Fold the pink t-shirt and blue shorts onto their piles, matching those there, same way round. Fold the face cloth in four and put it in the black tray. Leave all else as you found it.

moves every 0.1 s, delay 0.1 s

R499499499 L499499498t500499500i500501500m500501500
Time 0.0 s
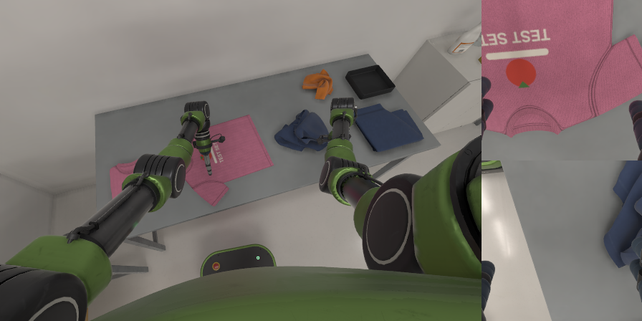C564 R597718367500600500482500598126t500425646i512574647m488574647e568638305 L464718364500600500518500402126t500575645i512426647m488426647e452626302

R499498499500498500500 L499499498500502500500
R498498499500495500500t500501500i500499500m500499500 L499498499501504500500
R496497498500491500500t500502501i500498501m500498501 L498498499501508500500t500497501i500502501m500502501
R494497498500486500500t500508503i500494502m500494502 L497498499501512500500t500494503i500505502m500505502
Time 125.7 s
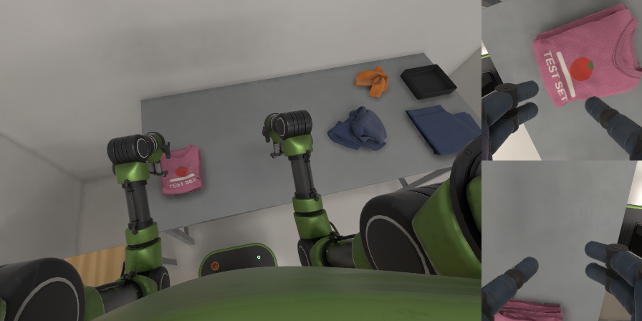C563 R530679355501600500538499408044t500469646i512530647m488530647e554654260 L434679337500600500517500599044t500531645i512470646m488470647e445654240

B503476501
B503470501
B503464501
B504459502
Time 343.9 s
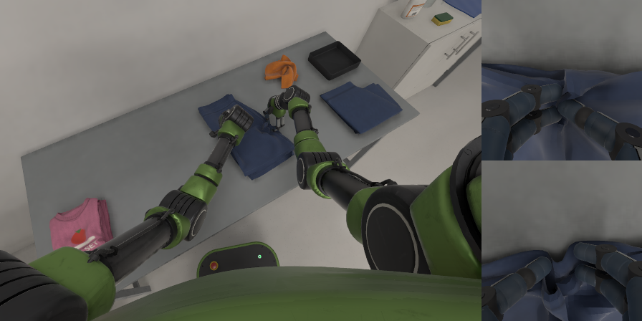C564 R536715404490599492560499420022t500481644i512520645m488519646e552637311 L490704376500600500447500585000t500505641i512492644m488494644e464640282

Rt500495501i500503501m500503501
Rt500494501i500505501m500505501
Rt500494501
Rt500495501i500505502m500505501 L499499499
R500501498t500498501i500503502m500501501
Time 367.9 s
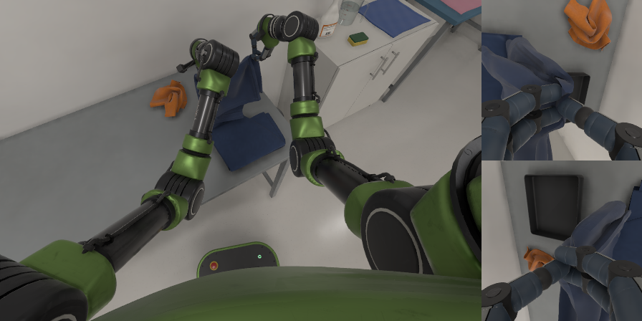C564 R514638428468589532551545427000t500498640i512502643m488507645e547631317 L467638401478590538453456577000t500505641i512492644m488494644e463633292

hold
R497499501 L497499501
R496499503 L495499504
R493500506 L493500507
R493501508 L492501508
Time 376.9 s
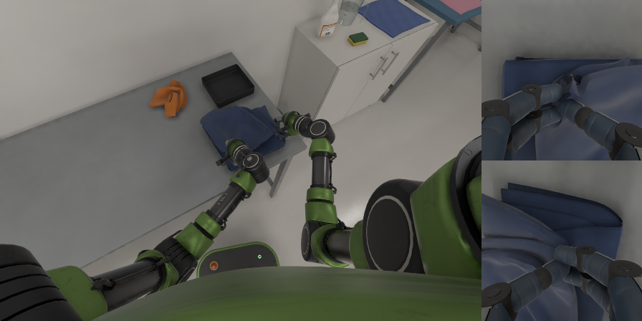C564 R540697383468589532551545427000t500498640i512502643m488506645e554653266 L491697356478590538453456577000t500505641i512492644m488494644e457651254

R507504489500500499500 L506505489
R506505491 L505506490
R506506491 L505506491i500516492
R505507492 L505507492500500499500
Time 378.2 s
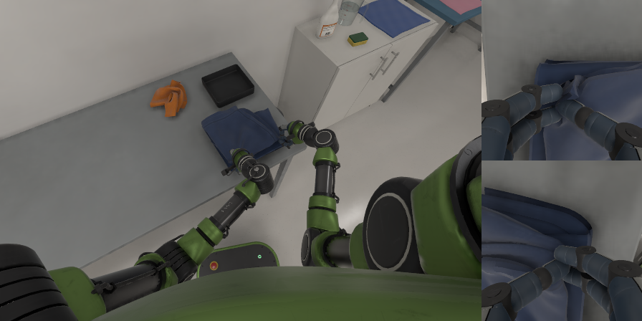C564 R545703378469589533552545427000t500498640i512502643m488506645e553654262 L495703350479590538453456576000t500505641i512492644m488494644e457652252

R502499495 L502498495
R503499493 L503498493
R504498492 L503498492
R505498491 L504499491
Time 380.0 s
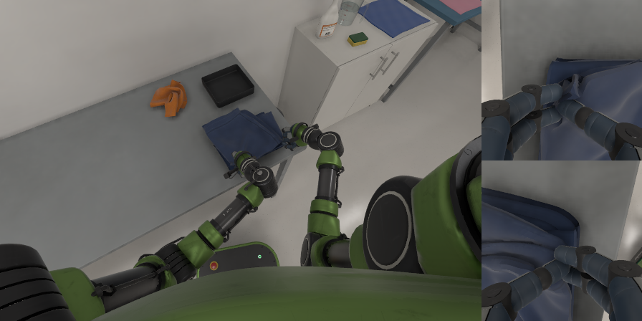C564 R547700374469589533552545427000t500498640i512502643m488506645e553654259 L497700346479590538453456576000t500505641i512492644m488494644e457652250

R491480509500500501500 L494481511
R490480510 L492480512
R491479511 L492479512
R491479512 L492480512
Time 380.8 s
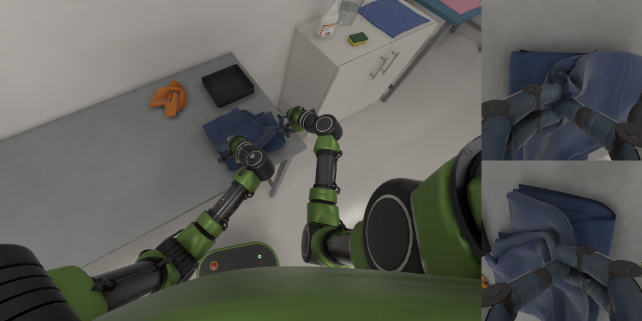C564 R542687382468589532551545427000t500499640i512502643m488506645e554653266 L493687355478590538453456577000t500505641i512492644m488494644e458651254

R490480512 L492481513
R491480513 L491481513
R491480513 L491481513
R491480513 L491481513
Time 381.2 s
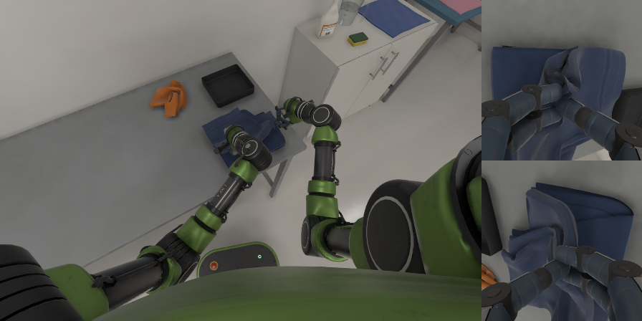C564 R538680388468589532551545427000t500499640i512502643m488506645e554653272 L490680361478590538453456577000t500505641i512492644m488494644e459650257

R490480513 L491480513
R491481513 L491480513
R490481513 L491481513
R491481513 L491481514
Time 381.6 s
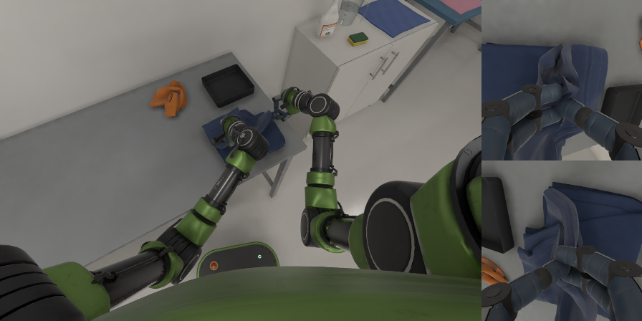C564 R536674392468589532551545427000t500499640i512502643m488506645e554652276 L487674365478590538453456577000t500505641i512492644m488494644e460650260

R491480513 L491481514
R490481513 L491481514
R490481513 L491482513
R490481513 L491481514
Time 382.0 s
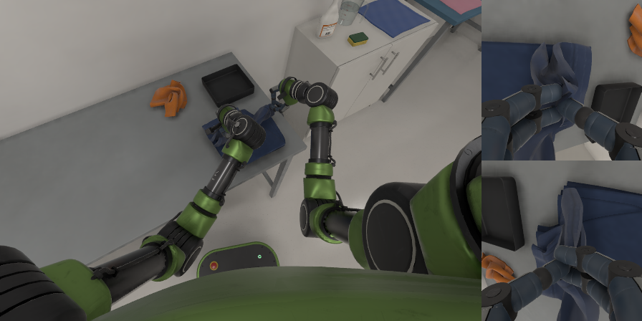C564 R532667397468589532551545427000t500499640i512502643m488506645e554650283 L484667371478590538453456577000t500505641i512492644m488494644e461648265

R491481513 L491481513
R491481513 L490481514
R491481513 L491481514
R491480513 L491481514
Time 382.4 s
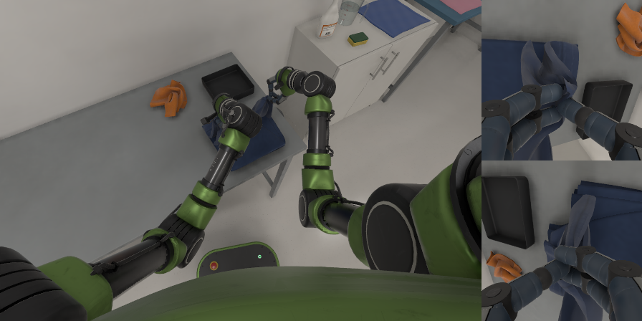C564 R530662402468589532551545427000t500499640i512502643m488506645e553648288 L482662375478590538453456577000t500505641i512492644m488494644e462647268

R491480513 L491480514
R491480513 L491481514
R490481513 L490481514
R490481513 L490482514
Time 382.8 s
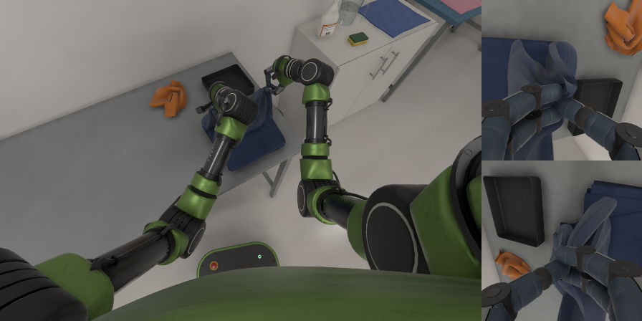C564 R527656407468589532551545427000t500499640i512502643m488506645e553646294 L479656381478590538453456577000t500505641i512492644m488494644e462645273

R491481514 L490482514500501500500
R491481514 L491482514
R491482514 L491482514
R490483513 L491482515
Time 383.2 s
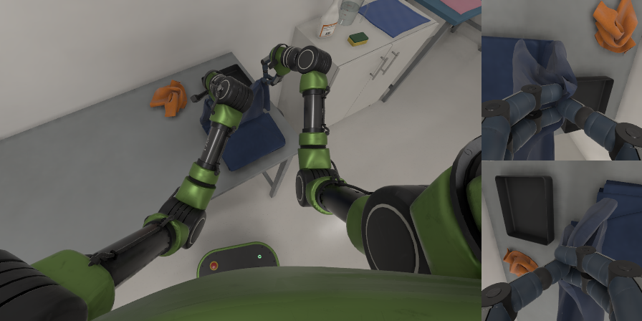C564 R524650412468589532551545427000t500499640i512502643m488506645e552643300 L476650386478590538454456577000t500505641i512492644m488494644e463642278

R490483513 L490483515
R490483514 L489483515
R490483514 L489484515
R490484515 L489485516
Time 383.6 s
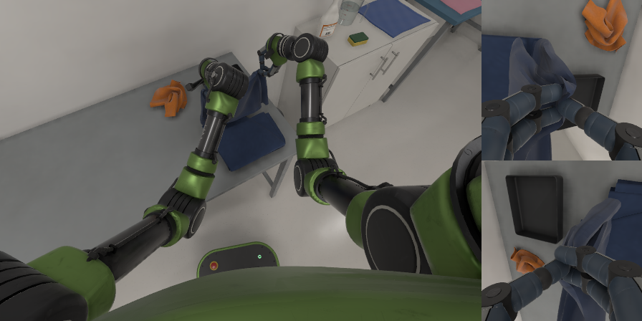C564 R521644417468589532551545427000t500499640i512502643m488506645e550639306 L473644391478590538454456577000t500505641i512492644m488494644e463639283

R490485515 L489486516
R490485515 L490485517
R489484516t500515492 L489485517
R489485516 L489485517
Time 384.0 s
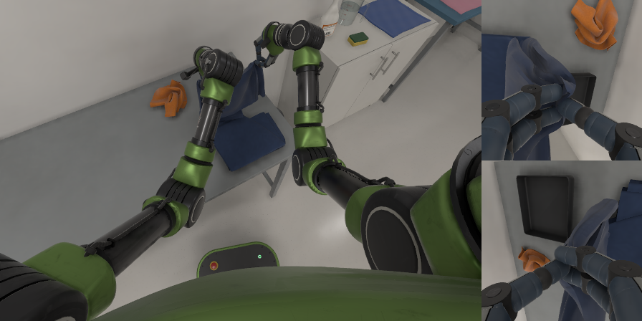C564 R517639423468589532551545427000t500499640i512502643m488506645e549634314 L469639399478590538454456577000t500505641i512492644m488494644e463635290

R489485516 L488486517
R489488516t500515491i500488494m500482491 L488488518
R489491516 L488490518
R489494516 L488494518
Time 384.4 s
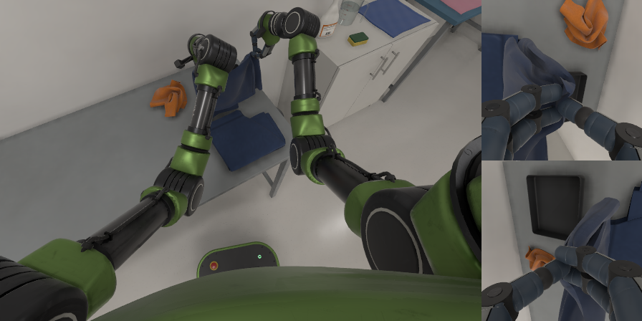C564 R514636429468589532551545427000t500499640i512502643m488507645e547630318 L466636404478590538454456577000t500505641i512492644m488494644e462632294

R490497515 L488498518
R491501513 L488501517
R492503511 L490503516
R493504508 L492504512
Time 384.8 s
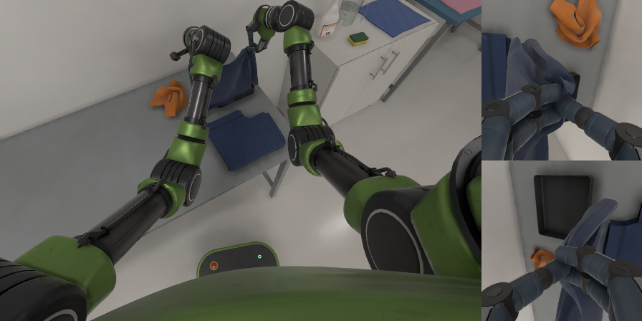C564 R511635435468589532551545427000t500499640i512502643m488506645e546626323 L462636411478590538454456577000t500505641i512492644m488494644e461628299

R495503506 L493504509
R497501503 L496502504
hold
hold
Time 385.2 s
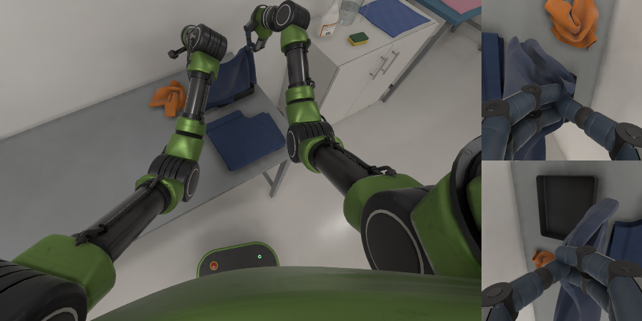C564 R509637437468589532551545427000t500499640i512502643m488506645e545624324 L460637414478590538454456577000t500505641i512492644m488494644e460626301

hold
hold
hold
hold
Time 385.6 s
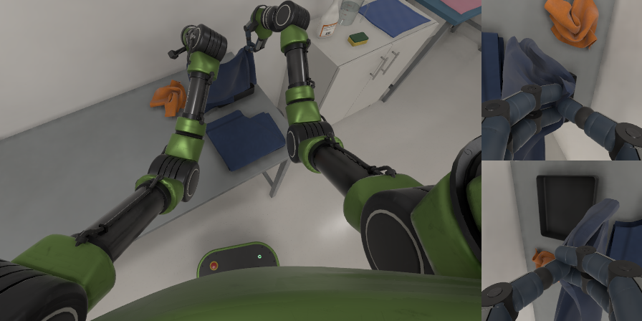C564 R509637437468589532551545427000t500499640i512502643m488506645e545624324 L460637414478590538454456577000t500505641i512492644m488494644e460626301

hold
hold
hold
hold
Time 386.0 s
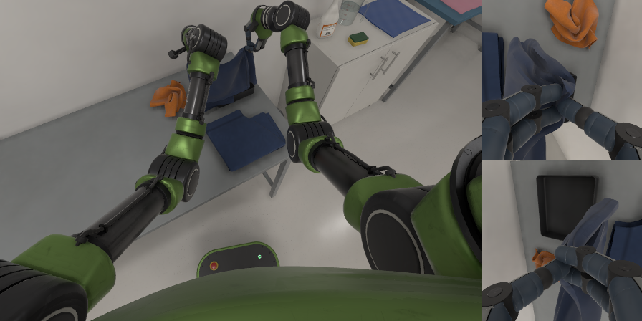C564 R509637437468589532551545427000t500499640i512502643m488506645e545624324 L460637414478590538454456577000t500505641i512492644m488494644e460626301

hold
hold
hold
hold
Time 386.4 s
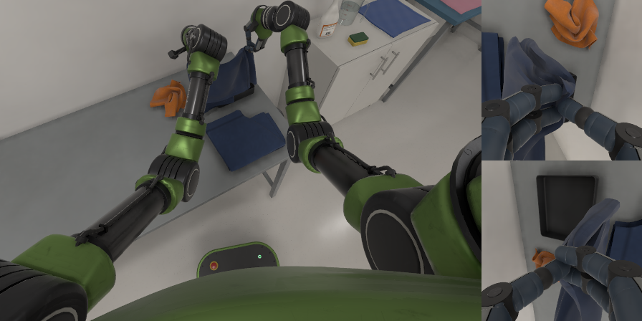C564 R509637437468589532551545427000t500499640i512502643m488506645e545624324 L460637414478590538454456577000t500505641i512492644m488494644e460626301

hold
hold
hold
hold
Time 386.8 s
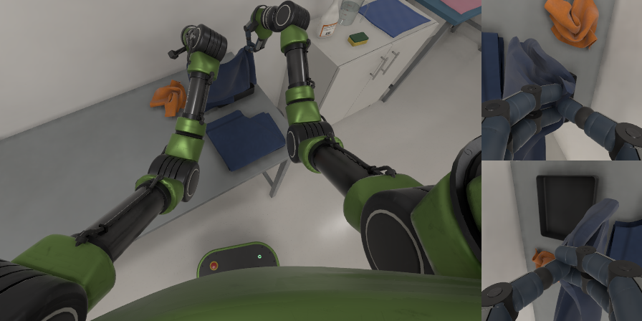C564 R509637437468589532551545427000t500499640i512502643m488506645e545624324 L460637414478590538454456577000t500505641i512492644m488494644e460626301

hold
hold
hold
hold
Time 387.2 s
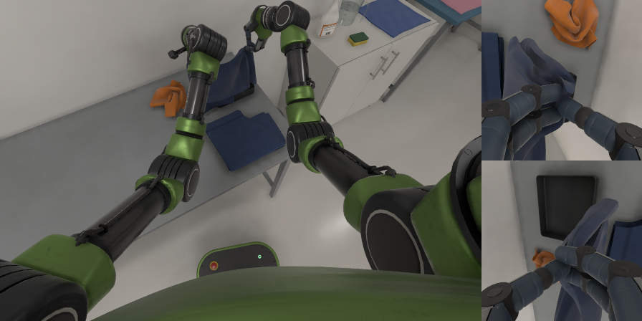C564 R509637437468589532551545427000t500499640i512502643m488506645e545624324 L460637414478590538454456577000t500505641i512492644m488494644e460626301

hold
hold
hold
hold
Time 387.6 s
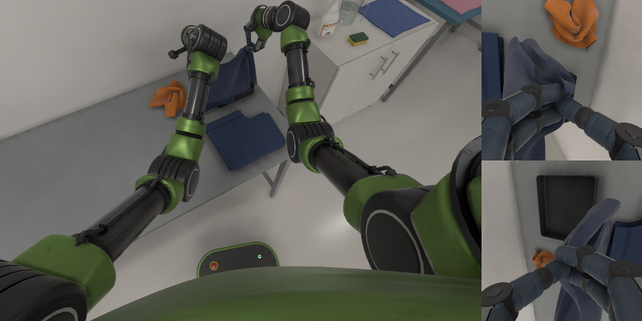C564 R509637437468589532551545427000t500499640i512502643m488506645e545624324 L460637414478590538454456577000t500505641i512492644m488494644e460626301

hold
hold
hold
hold
hold
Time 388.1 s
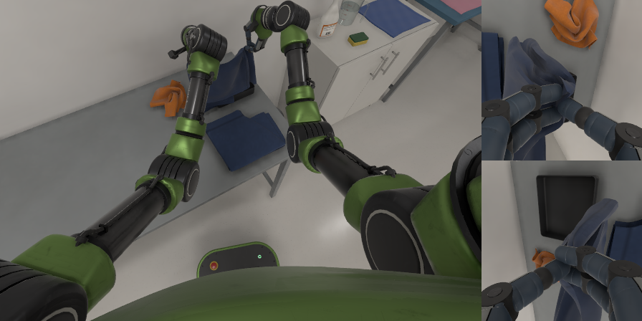C564 R509637437468589532551545427000t500499640i512502643m488506645e545624324 L460637414478590538454456577000t500505641i512492644m488494644e460626301

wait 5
R499501498 L499501498
R499504498 L499504498
R499508498 L499508498500499500500
R499510498 L498510498
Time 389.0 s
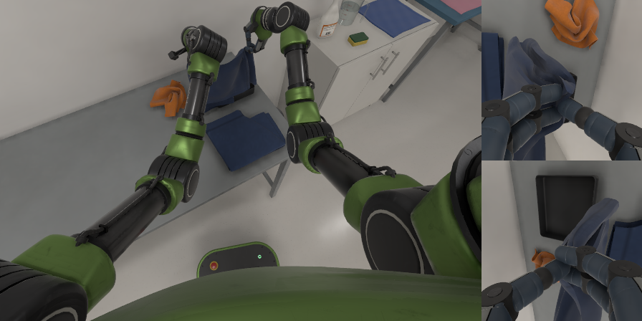C564 R509639437468589532551545427000t500499640i512502643m488506645e545624324 L460639414478590538454456577000t500505641i512492644m488494644e460627300

R499512498 L499512498
R499513498 L499513498
R499514498 L499514497
R499514498500500499500 L499514496500500499500
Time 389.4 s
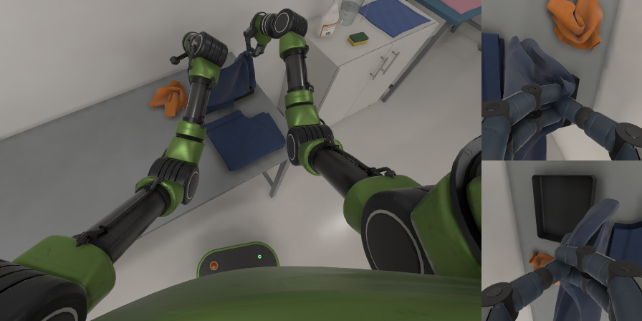C564 R509643437468589532551545427000t500499640i512502643m488506645e545626323 L460643414478590538453456577000t500505641i512492644m488494644e460628299

R500514497 L499514496
R500513496 L500512496
R502512495 L502512494
R503511493 L504511492
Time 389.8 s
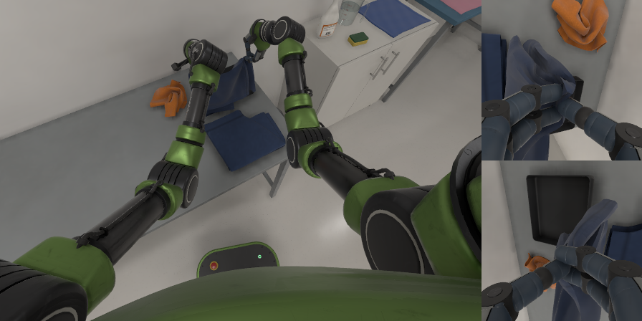C564 R509648436469589532552544427000t500499640i512502643m488506645e545627322 L460648413479590538453457577000t500505641i512492644m488494644e459629298

R504510490 L505511489
R505509488 L505510488
R505508488 L505508487
R506507488 L505507487
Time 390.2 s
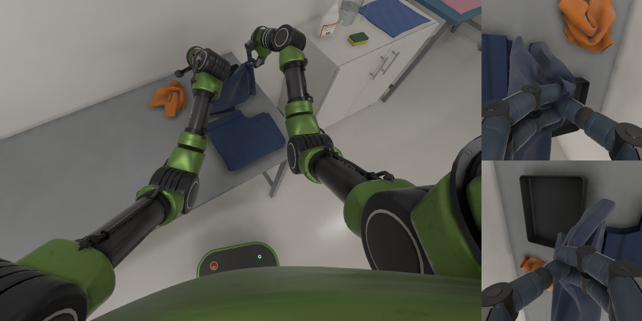C564 R511652433469589532552545427000t500499640i512502643m488506645e546630318 L462652410479590538453457577000t500505641i512492644m488494644e460632294

R506507487 L506507487
R506507487 L507507487
R506507487 L507507486
R506507488 L506507487
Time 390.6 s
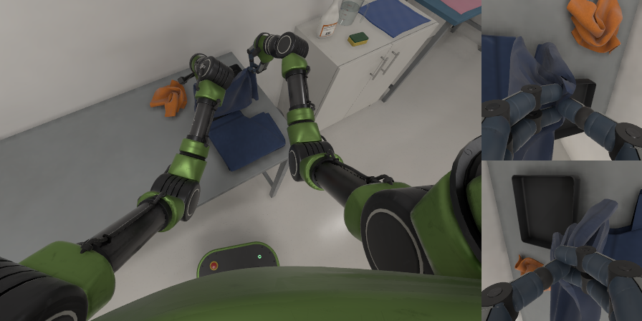C564 R513655430469589532552545427000t500499640i512502643m488506645e547633315 L464655406479590538453457577000t500505641i512492644m488494644e460634291

R506508489 L505508488
R505509489 L505509488
R504509490 L505510489
R504510490 L505511489
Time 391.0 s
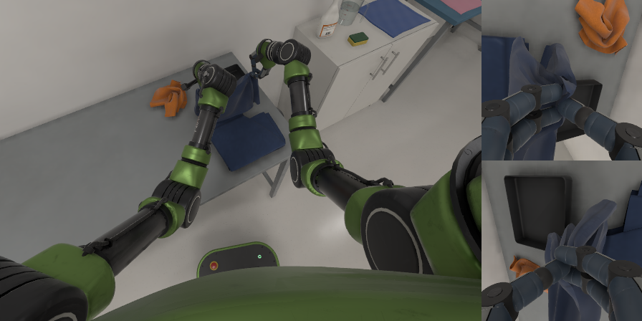C564 R515658426469589532552545427000t500499640i512502643m488506645e548636312 L466658403479590538453457577000t500505641i512492644m488494644e460637288

R503510491 L504511490
R503510492 L504509491
R502508494 L502508493
R502505496 L502506495
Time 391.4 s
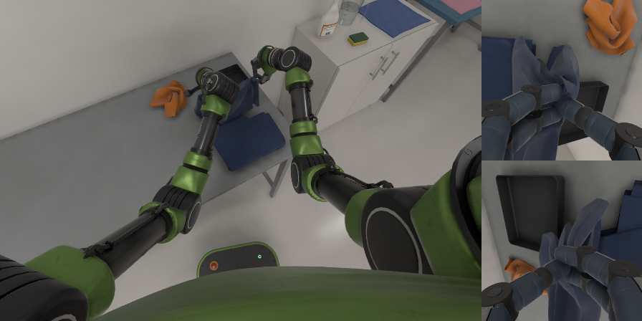C564 R516662424469589532552545427000t500499640i512502643m488506645e548638308 L468662400479590538453457577000t500505641i512492644m488494644e460638285

R501502497
L500501498
hold
R499499498 L499499498
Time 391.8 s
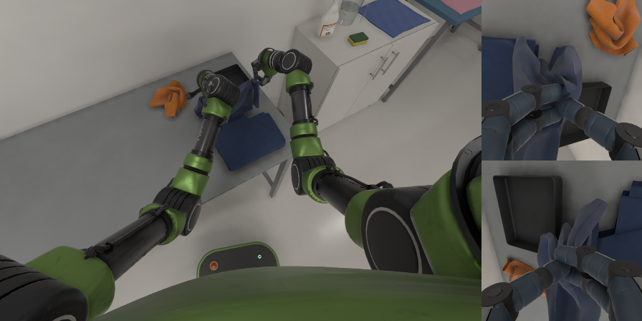C564 R517663423469589532552545427000t500499640i512502643m488506645e549639307 L468663399479590538453457577000t500505641i512492644m488494644e460639284

hold
hold
hold
hold
